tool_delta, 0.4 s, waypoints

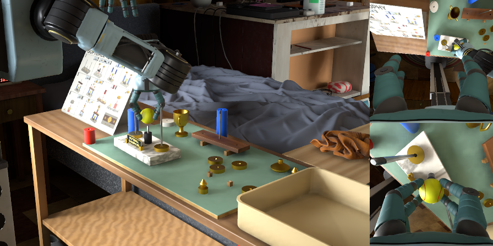R -120 516 1648, 0 100 0, 100 0 6, 27, tips 19 -21 130, 19 22 130, -19 23 131, -19 -24 130. L -218 212 1795, 0 100 0, 70 0 -72, 112, tips 19 66 131, 19 -66 131, -19 -66 131, -19 66 131. Base. Camera 654, 0 31 95, 100 0 0

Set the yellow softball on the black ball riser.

R498501516499500501485t499510497i500482494m500480493r500519493 B500500500
